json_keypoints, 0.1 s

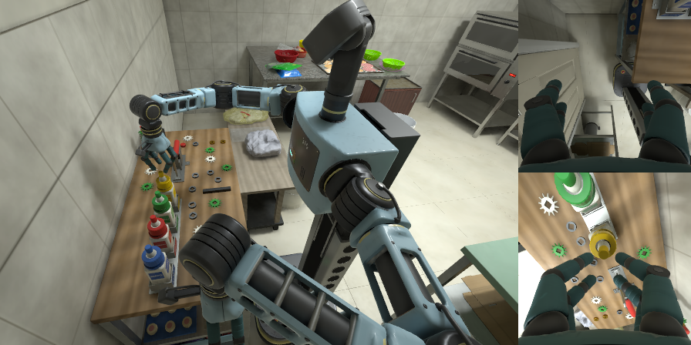R 547 -196 1070, 2 -1 -100, 92 -39 2, 28, tips 19 -22 132, 19 22 131, -19 21 131, -19 -21 131. L 362 341 1140, 0 0 -100, 0 -100 0, 112, tips 19 66 131, 19 -66 131, -19 -66 131, -19 66 131. Base. Camera 350 501 1628, -17 -73 -66, -98 18 5
{"right": {"points": [545.2, -194.4, 1190.0, 524.8, -186.2, 1069.6, 569.3, -205.2, 1070.5], "thumb": [18.6, -22.4, 131.5], "index": [18.6, 22.1, 131.3], "middle": [-18.6, 20.9, 130.8], "ring": [-18.6, -20.7, 131.0]}, "left": {"points": [361.8, 341.0, 1259.8, 361.6, 275.2, 1139.8, 361.7, 406.9, 1139.8], "thumb": [18.6, 66.1, 131.0], "index": [18.6, -66.1, 131.0], "middle": [-18.6, -66.1, 131.0], "ring": [-18.6, 66.1, 131.0]}, "base": [0.0, 0.0, 0.000]}

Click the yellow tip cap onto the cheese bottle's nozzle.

{"right": {"points": [562.1, -200.6, 1196.5, 541.8, -192.6, 1076.1, 585.8, -211.4, 1077.0], "thumb": [18.6, -22.2, 131.5], "index": [18.6, 21.7, 131.3], "middle": [-18.6, 21.8, 131.1], "ring": [-18.6, -22.2, 130.8]}, "left": {"points": [362.0, 341.1, 1259.7, 361.7, 275.3, 1139.7, 361.8, 407.0, 1139.7]}}
